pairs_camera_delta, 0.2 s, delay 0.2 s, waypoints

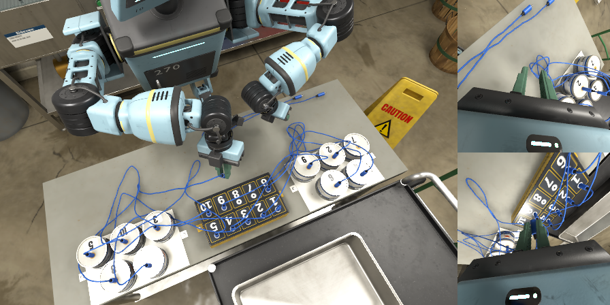R -13 58 736, 7 68 73, 93 22 -29, 12. L 190 -132 919, 53 13 84, 76 37 -53, 25. Base. Camera 876, -1 -44 -90

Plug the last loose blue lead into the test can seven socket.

R: position x=+40 y=+40 z=+13 rotation rx=-11.7 ry=-10.9 rz=-2.8 grip=-12 | L: position x=+50 y=-81 z=+61 rotation rx=+19.8 ry=+11.2 rz=+11.0 | base forward=+0 left=+0 turn_left=+0.0
